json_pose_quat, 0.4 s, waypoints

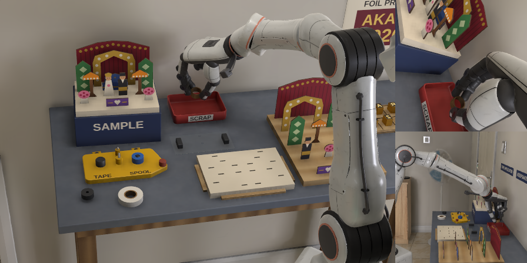R 638 -343 81, 17 -17 -97, 99 1 17, 22, tips 21 44 176, 34 85 179, 9 89 178, -14 61 79, -31 59 72. Camera -136 987 1025, 41 -71 -58, -85 -52 4
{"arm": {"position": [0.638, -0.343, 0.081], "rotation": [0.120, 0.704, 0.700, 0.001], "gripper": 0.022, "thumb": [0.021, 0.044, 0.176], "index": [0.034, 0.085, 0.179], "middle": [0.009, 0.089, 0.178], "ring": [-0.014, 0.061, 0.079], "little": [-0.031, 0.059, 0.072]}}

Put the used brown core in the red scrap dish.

{"arm": {"position": [0.643, -0.348, 0.075], "rotation": [0.130, 0.705, 0.697, 0.001], "gripper": 0.007, "thumb": [0.024, 0.053, 0.174], "index": [0.033, 0.079, 0.177], "middle": [0.009, 0.085, 0.177], "ring": [-0.014, 0.060, 0.080], "little": [-0.030, 0.059, 0.072]}}
